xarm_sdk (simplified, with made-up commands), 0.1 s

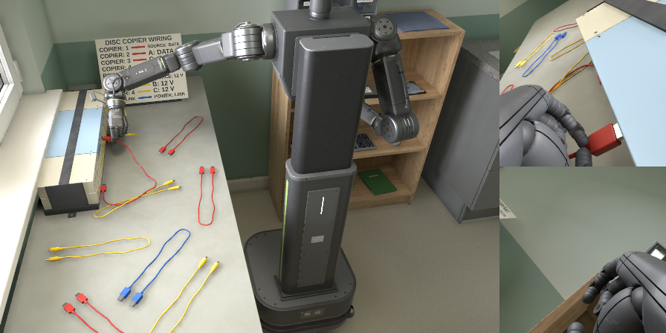R 337 -105 936, 83 27 -49, 37 40 84, 12, tips 14 22 90, 14 57 91, 5 36 62, -8 33 56, -18 33 50. L 175 687 869, -13 20 -97, 98 18 -9, 0, tips 12 -32 91, 16 -43 93, 6 -38 52, -9 -36 46, -19 -35 42. Base. Camera -1209 464 1783, 77 -16 -62, -19 -98 1
right.set_servo_cartesian([337.2, -104.7, 935.6, 120.4, 13.4, 115.8])
right.set_gripper_position(129)
right.move_thumb(14.3, 21.9, 90.3)
right.move_index(14.2, 57.0, 91.5)
right.move_middle(5.4, 36.4, 62.3)
right.move_ring(-8.3, 33.4, 55.6)
right.move_little(-18.0, 32.6, 50.1)
left.set_servo_cartesian([175.3, 686.7, 869.4, -174.6, -12.6, 99.1])
left.set_gripper_position(0)
left.move_thumb(11.8, -31.6, 90.8)
left.move_index(15.8, -43.3, 92.7)
left.move_middle(5.7, -38.2, 52.4)
left.move_ring(-8.5, -36.3, 46.4)
left.move_little(-18.8, -35.2, 42.4)
base.move(0.0, 0.0, 0.0)

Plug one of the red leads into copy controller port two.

right.set_servo_cartesian([337.2, -104.3, 935.7, 120.4, 13.4, 115.8])
right.set_gripper_position(134)
right.move_thumb(14.3, 21.8, 90.3)
right.move_index(14.2, 57.1, 91.0)
right.move_middle(5.4, 36.1, 62.8)
right.move_little(-17.9, 32.6, 50.2)
left.set_servo_cartesian([175.2, 688.1, 870.0, -174.6, -12.7, 99.2])
left.move_thumb(16.8, -49.0, 79.4)
left.move_index(19.8, -25.8, 78.2)
left.move_ring(-8.7, -36.6, 46.9)
left.move_little(-18.3, -35.3, 43.3)
base.move(0.0, 0.1, 0.0)
